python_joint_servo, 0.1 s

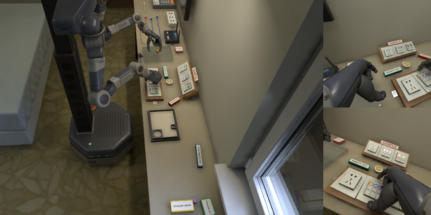R joints 82 34 -125 107 9 -48 62, 403 -73 56, -1 37 -93, 100 -1 -1, 48, tips 15 3 124, 15 89 126, 7 43 73, -10 40 65, -21 39 59. L joints 59 -5 -41 110 34 -77 -7, 429 150 125, 0 -53 -85, -100 0 0, 40, tips 15 -9 125, 15 -84 125, 6 -44 74, -10 -40 66, -21 -39 60. Torso joints 627. Base. Camera 255 -1356 1327, 11 63 -77, 99 -10 6
right.servo_j([1.428, 0.589, -2.178, 1.869, 0.157, -0.841, 1.078])
right.gripper.move(0.048)
right.move_thumb(0.015, 0.003, 0.124)
right.move_index(0.015, 0.089, 0.126)
right.move_middle(0.007, 0.043, 0.073)
right.move_ring(-0.010, 0.040, 0.065)
right.move_little(-0.021, 0.039, 0.059)
left.servo_j([1.033, -0.095, -0.724, 1.923, 0.592, -1.336, -0.118])
left.gripper.move(0.040)
left.move_thumb(0.015, -0.009, 0.125)
left.move_index(0.015, -0.084, 0.125)
left.move_middle(0.006, -0.044, 0.074)
left.move_ring(-0.010, -0.040, 0.066)
left.move_little(-0.021, -0.039, 0.060)
torso.move(0.627)
base.move(0.000, 0.000, 0.000)

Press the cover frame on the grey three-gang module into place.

right.servo_j([1.329, 0.521, -2.119, 1.878, 0.039, -1.026, 1.052])
right.gripper.move(0.047)
right.move_thumb(0.015, 0.006, 0.124)
right.move_index(0.015, 0.087, 0.126)
right.move_middle(0.006, 0.043, 0.075)
right.move_ring(-0.010, 0.040, 0.066)
right.move_little(-0.021, 0.039, 0.060)
left.move_middle(0.006, -0.044, 0.073)
